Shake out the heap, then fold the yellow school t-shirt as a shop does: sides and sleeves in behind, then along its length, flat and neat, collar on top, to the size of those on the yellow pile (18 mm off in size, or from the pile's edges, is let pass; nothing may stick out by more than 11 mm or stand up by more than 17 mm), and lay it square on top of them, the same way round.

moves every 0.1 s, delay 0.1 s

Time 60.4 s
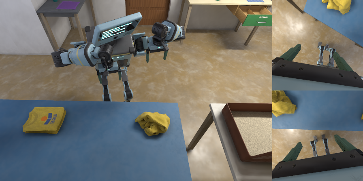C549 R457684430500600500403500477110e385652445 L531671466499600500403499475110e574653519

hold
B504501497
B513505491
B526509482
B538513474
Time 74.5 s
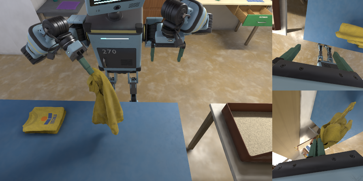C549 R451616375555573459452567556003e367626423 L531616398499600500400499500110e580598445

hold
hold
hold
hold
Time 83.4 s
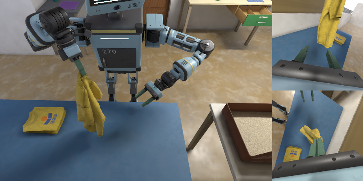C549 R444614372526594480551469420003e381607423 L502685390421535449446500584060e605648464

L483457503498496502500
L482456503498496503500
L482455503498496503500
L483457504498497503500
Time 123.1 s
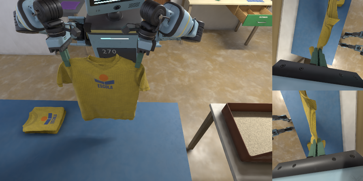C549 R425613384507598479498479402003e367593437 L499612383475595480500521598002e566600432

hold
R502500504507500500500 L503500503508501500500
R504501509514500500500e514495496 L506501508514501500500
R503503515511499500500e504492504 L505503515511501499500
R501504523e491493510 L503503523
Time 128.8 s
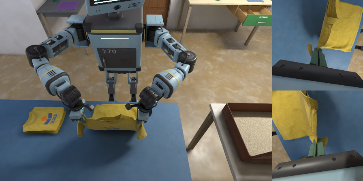C549 R426698363507600493498493400003e369631421 L500695361475597494501507600002e566639422

hold
hold
hold
hold
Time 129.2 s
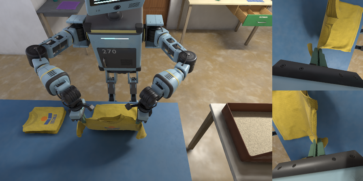C549 R426698363507600493498493400003e369631421 L500695361475597494501507600002e566639422

hold
hold
hold
hold
hold
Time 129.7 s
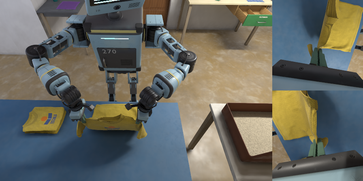C549 R426698363507600493498493400003e369631421 L500695361475597494501507600002e566639422

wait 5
L500499500
R500499500
Re498498499 L500499500e502502499
R500499499 L500499500e503504498
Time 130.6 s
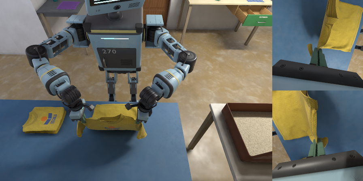C549 R426697363507599493498493400003e369631421 L500694361475597494501507600002e566639422

R499499500e495504497 L500500500500500500500e504505497
Re494504498 L500496499e504504497
Re495507497 Le504508496
Re495507497 L500497499e504508496
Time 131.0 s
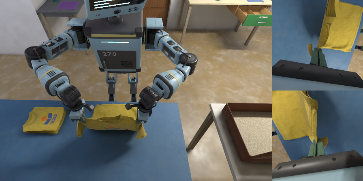C549 R425697363507600493498493400003e367632420 L500694361475597494501507600002e567641420

Re495509497 Le504510496
R500498499e495509497 Le504510496
Re496510497 Le504511496
Re496512497 L501499500e503513496
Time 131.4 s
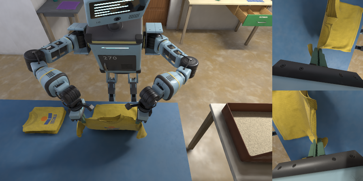C549 R426697363507599493498493400003e365636419 L500694361475597494501507600002e569645419

Re496511498 Le502512496
Re497511498 Le502511496
Re497513498 Le501513496
Re498512498 Le500512496
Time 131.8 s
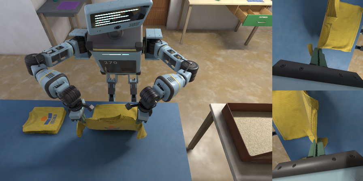C549 R426698363507600493498493400003e364641418 L500694361475597494501507600002e570651417

Re499511498 L500499499e500511496
Re499513498 Le500513496
Re499512499 Le499512497
Re500511499 Le499510497
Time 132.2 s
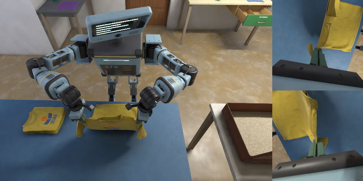C549 R426697363507599493498493400003e363647417 L500694361475597494501507600002e570657415

Re500512499 Le498511497
Re501512499 Le498512497
R500500499e501511499 Le498511497
Re501511499 Le498510498
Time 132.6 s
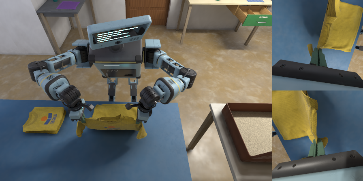C549 R426697363507599493498493400003e363652416 L500694361475597494501507600002e570661414

Re501510499 Le498510498
Re501510499 L500501500e498510498
Re501509499 Le497509498
Re502509499 Le497508498
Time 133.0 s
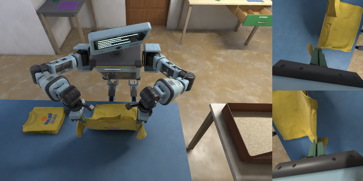C549 R426697363507599493498493400003e364657416 L500694361475597494501507600002e569666413

Re502510499 Le497509498
R500501500e502511499 Le497510497
Re502511499 L500500499e497510497
Re502511499 Le496510497
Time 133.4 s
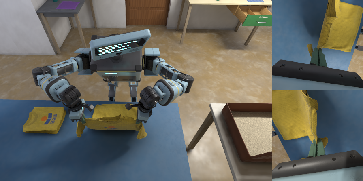C549 R426697363507599493498493400003e365661415 L500694361475597494502507600002e568670412

Re503510499 Le497509497
Re502508499 L500501500e497508498
R500500500e502507499 Le498506498
Re501506499 Le498505498
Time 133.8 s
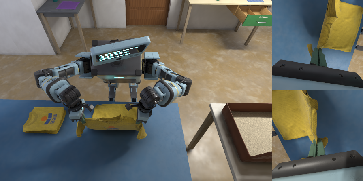C549 R426697363507599493498493400003e366665415 L500694361475597494502507600002e566674411

Re501505499 Le498505498
R500501499e501504499 L500501500e499504499
Re501504499 Le499503499
hold
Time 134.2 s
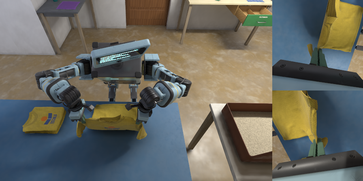C549 R426698363507599493498493400003e366668414 L500694361475597494502507600002e566676410

hold
hold
R500501500
hold
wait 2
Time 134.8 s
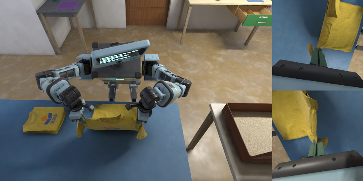C549 R426698363507599493498493400003e366668414 L500694361475597494502507600002e565676410

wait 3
R500502498500501500500 L500502498500499499500
R499512488500504501500 L499513487501496497500
R498524476500508502500 L498524476501493495500
R498532470500509502500 L498533469501491495500
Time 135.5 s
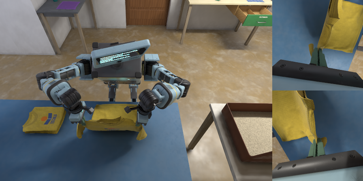C549 R425701360506600493494493400003e367669413 L500698358478597494498506600002e564677409

R498535469500509501500 L498536468501491495500
R498535471499508501500 L498535470500491495500
R498535473499508502500e513512491 L498535472500491495500
R498534475499509502500 L498535474500491495500
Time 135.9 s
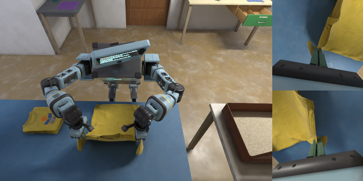C549 R424716346503600492481493402003e373676408 L499713344487599493485505599002e556682404

R498534477499509501500 L498535475500492495500e478509492
R498535479 L498535477499495497500
R499536480 L499536478
R500537482500500501500 L500539480
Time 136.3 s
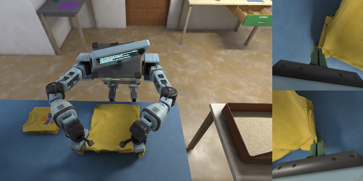C549 R424731336501600492472492404003e378683404 L498729333493599492476506597002e546687400

R500535483 L500538481500500500500
R499528484 L499534481
R499520486 L499527482
R500512489 L500518487
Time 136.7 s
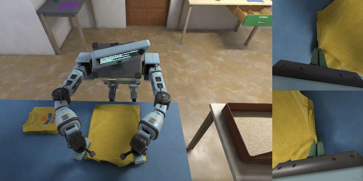C549 R423745329500600492472492404003e385692401 L498745324493599492476506597002e538696398

R500507492 L500509492
R500503496 L500503496
hold
hold
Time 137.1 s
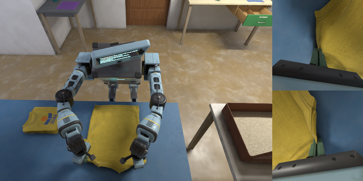C549 R424748326500600491472492404003e389694400 L498748321493599491476507597002e531699397

hold
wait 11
R500501498500500500540 L500501499500500500540
R500500496500500500540 L500500498500500500540
R500499496500501500540 L500499498500500500540
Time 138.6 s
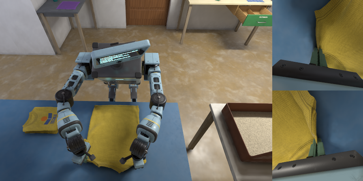C549 R423748326500600491472492404008e390694400 L498748321493599491476507597010e531699397

R500495497500500500527 L499496498
R500487497 L499490499
R500479496 L499483499
R500475496 L501480499
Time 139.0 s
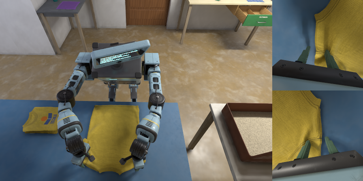C549 R423745324500600492472492404050e392694399 L498746320493599492476506597050e529698397

R500475498 L501479501
R494475507500499500500e487483505 L506476508500502499500
R488475516500497500500 L512474517500504498500e536485503
R484473521500495500500 L516470522500504497500e540482507
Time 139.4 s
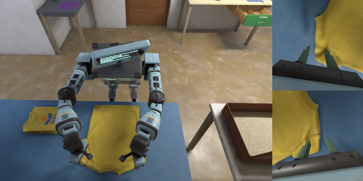C549 R423734325500600492473492404050e393688400 L499736322493599492477507597050e531693397

R484470524500494500500 L517468525500505497500e537483508
R482468525500494501500 L517467526500506498500e535482510
R481470526500495501500 L518467527500505498500
R482467525500495500500 L518464526500505497500
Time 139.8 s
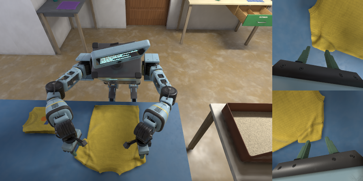C549 R415722335500600491481491402050e377680405 L506723332497600491485508599050e548685401

R482469526501494500500 L518467526500506497500
R486476519501495500500 L514474519500505498500
R494489509 L507488509
hold
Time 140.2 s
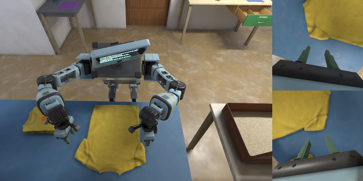C549 R408709345500600491488491401050e366674412 L513710342500600490492510599050e558679406

R500501499 L500501499
hold
R501507496500503500492 L498507496501497500492
R503521488500509500500 L495521487501493501500
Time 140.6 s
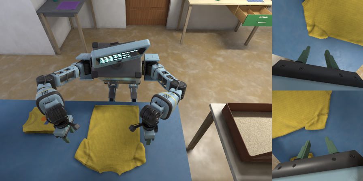C549 R407708346500600491489492401050e366674412 L514708344500600491493509599050e559679406

R503532482501513499500 L494532480501490501500
R503534481501515499500e511513491 L495534478500488501500e483512493
R504532483500515499500e512512491 L494532479500488501500
R504531483500514499500e513515491 L494531480500489501500
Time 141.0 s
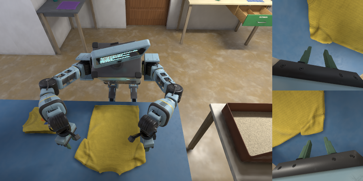C549 R409720339500600493472493404042e370679408 L512720336500600493479507598042e553683403

R504532482500514499500e515515490 L494533479500489500500
R504533482500514499500 L494534479500489500500
R503525487500510499500 L495525484500492501500
R501512494500505499500 L498512493500496501500
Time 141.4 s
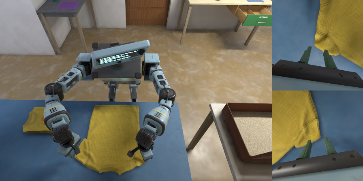C549 R411734331500600493452494413042e377686404 L509734327500600493463507593042e543690399

hold
hold
R500500500
R500510500 L499509500
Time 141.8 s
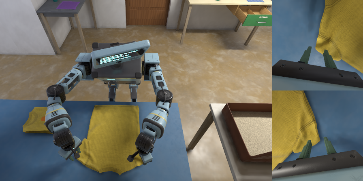C549 R411737330500600493448494415042e378688403 L509737325500600493459506591042e541692398

R500526500 L499525500
R500529500 L500530500
R500520500 L501520500
R500510500 L500509500
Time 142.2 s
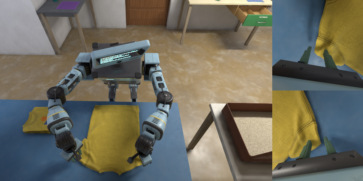C549 R411745330500600493448494415042e377692403 L508745325500600493459506591042e542697398

R500507501 L500507500
R500506500 L500507500
hold
L500507500
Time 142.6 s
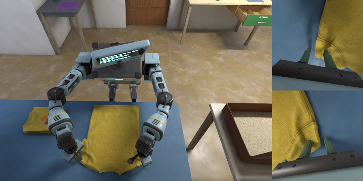C549 R411748330501600493448494415042e377693403 L508747325499600493459506591041e542698398

hold
hold
hold
R500505500500500501460 L500506500500500499460
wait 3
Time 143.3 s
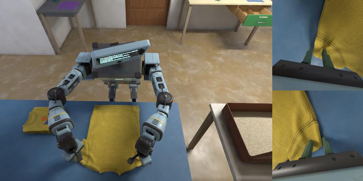C549 R411748330500600493448494415032e377694403 L508748325500600493459506591030e542698398

hold
hold
hold
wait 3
R498483500 L502484500
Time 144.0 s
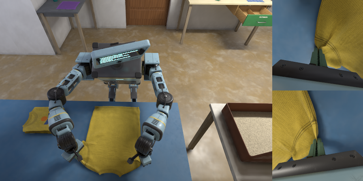C549 R411748330500600493448494415003e377694403 L508748325500600493459506591003e542698398

R497463501501499501500e502478503 L504464501500500499500e500478501
R497459505502498507500 L504460504501501493500
R497468508503498514500 L504468508503503486500
R497474508504497517500 L503474507504504483500
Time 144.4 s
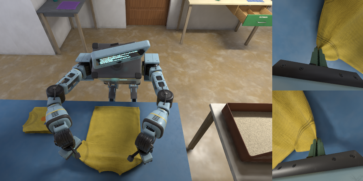C549 R410736331496600494449493414003e378687403 L510736326504600494460507591003e541691399

R496475507504497517500 L504474507503503482500
R496473508504497517500 L504473508503503482500
R496474508504497516500 L504474507503503484500
R498485504502498510500 L503485504502502490500
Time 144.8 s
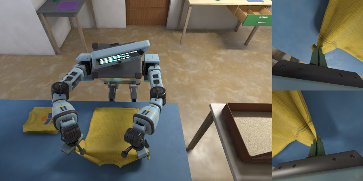C549 R409726334474597499455487412003e388680403 L511726329526596498467511594003e529684399

R499496501501499504500
L501501500500500499500
L500500500
R499500500
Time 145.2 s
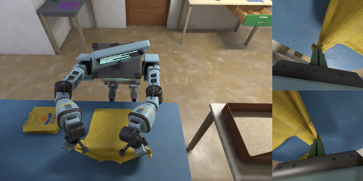C549 R408721336463593501459484410003e392678402 L512721331538593499470513595003e525683399

hold
hold
hold
hold
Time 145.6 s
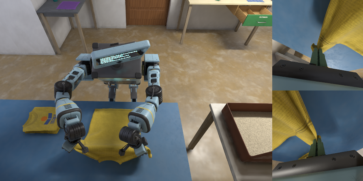C549 R408720336463593501459484410003e392678402 L512720331538593499470513595003e525683399

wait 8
R500514498499503499500 L500514498499496502500
R501527496497506497500 L499527496497493504500
R510531496496509496500e499511497 L490532496496490504500
R520527497496511496500 L480527498496488504500
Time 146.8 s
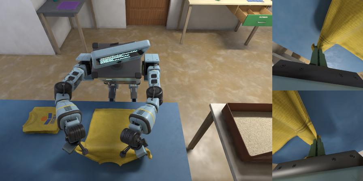C549 R408726335465594501454484413003e391681402 L511726330535594500465514593003e526686399

R522520498497509496500 L478520500496491504500
R519515499497505496500 L481515499497494504500
R517512499497504496500 L484513499497494504500
R516513498497504496500 L484513499497495504500
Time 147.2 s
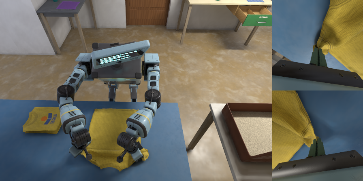C549 R417736334471596500442483420003e394685400 L503736329529596499451516586003e523691398

R517517497497502495500 L483516499497497505500e499505499
R517519497498500494500 L483519498498499506500e499506500
R510513498499500496500 L490513499499500504500
R503504499
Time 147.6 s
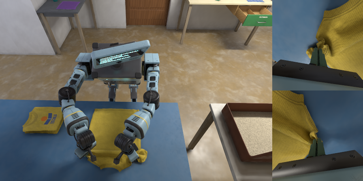C549 R424743333478598497439484423003e395689400 L496743329523597496446516582003e521694398

L500500500500500501500
R500500501
hold
hold
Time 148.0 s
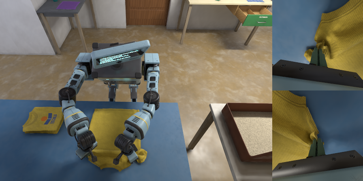C549 R425744333479598497438484423003e395690399 L495744329521598496446515583003e522694397

R492498496499497498500 L508498495499503501500
R483497492498494496500 L516497491498507503500
R479497490497493496500 L520496490498508505500
R481498490497493496500 L519497490498508505500
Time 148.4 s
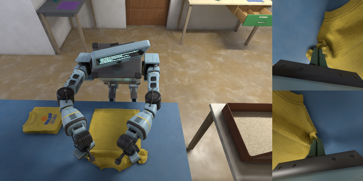C549 R421743331482598495441485420003e391689400 L498743327518598494450515585003e526694397

R482500491497494496500 L518501490498508504500
R482504492497494495500 L517505491497508504500
R482506492497494495500 L518506491497507505500
R483505493497494496500e484502503 L517505491498507505500
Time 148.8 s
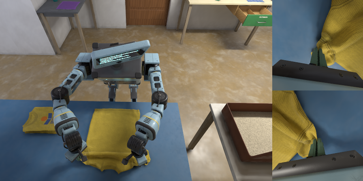C549 R413744327490599489449485416003e383690401 L506744322511599489459515590003e535695398

R490503495498496497500e491500502 L510503495499504503500
hold
R499500500
hold
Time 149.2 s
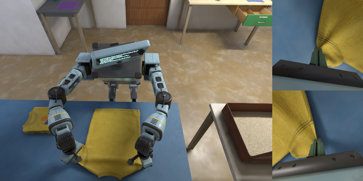C549 R408745325495599486453485413003e378691402 L511745320505599486464515592003e540696398

hold
hold
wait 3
R500499499500500500540 L500499499500500500540
R499498499500500500540 L501499499500500500540
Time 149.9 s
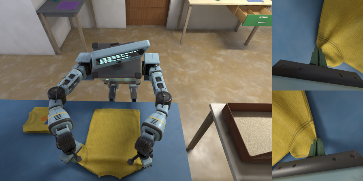C549 R408745325495599486453485413003e378691402 L511745320505599486464515592003e540696398

R499498499500500500535 L501499499500501500534
R499496499 L501496499
R500481499 L500481499500500500500
R500466501 L500465501500499500500
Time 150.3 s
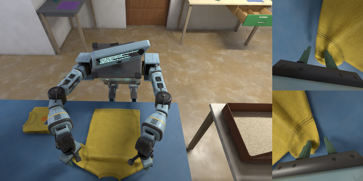C549 R408744325495599486453485413044e379691402 L511744320505599486465514593044e539696398

R499459511501498500500 L504458512500497501500e513475505
R496459520503495499500 L509459523501495502500
R495459524503494498500 L513459528502494503500
R496460524502495498500e482479513 L512460529503494503500
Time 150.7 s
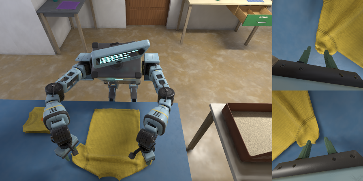C549 R407727329496599487456487411044e376683405 L513727325504599487461514591044e545686400

R495459524502495498500e486477512 L511459528503494503500
R496462523503495499500 L510461527503495503500
R497477514 L507476517502497502500
R499493504
